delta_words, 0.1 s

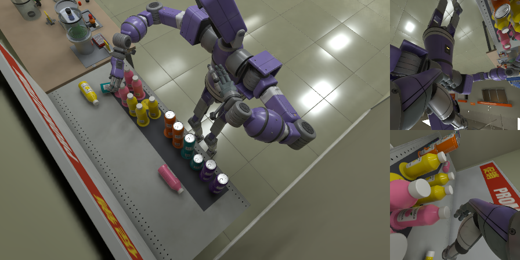R -362 1043 743, -56 79 -26, 32 -8 -94, 78, tips 15 0 125, 21 93 126, 4 93 125, -12 94 121. L 117 708 591, -51 -35 79, -31 -78 -54, 77, tips 15 -1 125, 21 -92 125, 4 -93 126, -12 -93 122. Base. Camera 1214, 6 90 42, 100 -7 0

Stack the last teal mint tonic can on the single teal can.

R left 26 down 26 away 35 tipaway 2 cw 1 tipright 3t500500500i500500500m500501500r500500500 L right 0 tipaway 0t500500500i500500500m500500500r500500500 B500500500
